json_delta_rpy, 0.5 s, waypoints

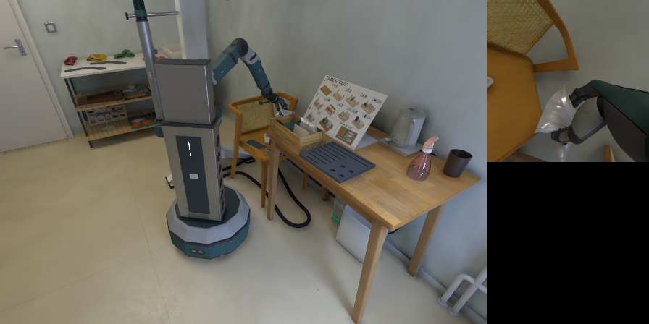R 504 -450 716, -3 -42 -91, 93 -34 13, 48, tips 15 14 125, 23 77 126, 7 77 126. Base. Camera -1266 -480 1475, 82 15 -56, 17 -99 -2

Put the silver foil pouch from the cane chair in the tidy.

{"arm": {"position": {"x": -58.4, "y": 1.2, "z": 112.2}, "rotation": {"roll": 4.2, "pitch": -5.1, "yaw": -10.2}, "grip": 0.46, "thumb": {"thumb_x": 0.0, "thumb_y": 2.0, "thumb_z": -0.1}, "index": {"index_x": -0.1, "index_y": -0.6, "index_z": -0.1}, "middle": {"middle_x": -0.1, "middle_y": -1.9, "middle_z": -0.5}}, "base": {"forward": 0.4, "left": 0.0, "turn_left": 0.0}}
